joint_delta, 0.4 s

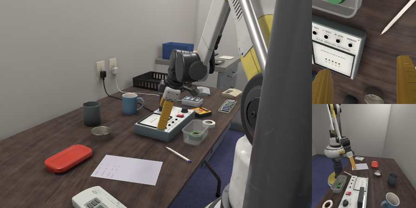R joints 33 43 150 9 67 -77, 580 -308 863, 40 -8 -91, -60 72 -33, 111. Torso joints 128. Camera -78 400 1260, 66 -67 -33, -71 -70 2

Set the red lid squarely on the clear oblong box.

R363490516367484513500
